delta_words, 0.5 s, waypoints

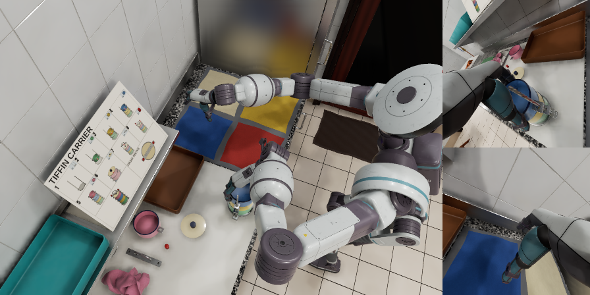R -108 1363 1021, -10 99 8, -76 -13 63, 119, tips 21 -14 152, 30 130 154, 6 130 155. L 91 1363 606, 3 100 -9, 93 0 36, 110, tips 21 7 154, 30 -124 155, 5 -122 155. Base. Camera 1519, 0 86 51, 100 0 0

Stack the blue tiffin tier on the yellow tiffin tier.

R right 0t500500500i500500500m500500500 L right 0 open 9t500507498i500494498m500492500 B500500500
